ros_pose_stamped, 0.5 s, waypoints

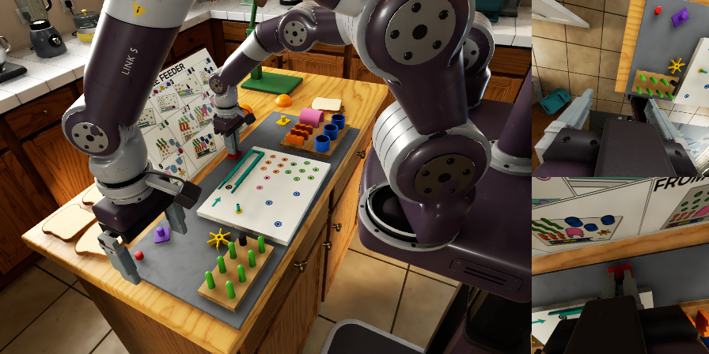R 604 -146 40, -1 0 -100, 0 -100 0, 14. L 387 363 235, 0 0 -100, 0 -100 0, 94. Base. Camera 56 564 640, 41 -66 -63, -87 -48 -6
right_pose: {position: {x: 0.6043, y: -0.1459, z: 0.0400}, orientation: {x: -1.000, y: 0.001, z: 0.004, w: 0.001}}
right_gripper: {position: 0.0143}
left_pose: {position: {x: 0.3865, y: 0.3635, z: 0.2351}, orientation: {x: 1.000, y: 0.000, z: -0.001, w: 0.001}}
left_gripper: {position: 0.0940}
base: {forward: 0.0000, left: 0.0000, turn_left: 0.000}

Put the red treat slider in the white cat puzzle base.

right_pose: {position: {x: 0.5705, y: -0.0846, z: 0.0800}, orientation: {x: -1.000, y: 0.000, z: 0.001, w: 0.000}}
right_gripper: {position: 0.0000}
left_pose: {position: {x: 0.3858, y: 0.3638, z: 0.2353}, orientation: {x: 1.000, y: 0.000, z: -0.001, w: 0.000}}
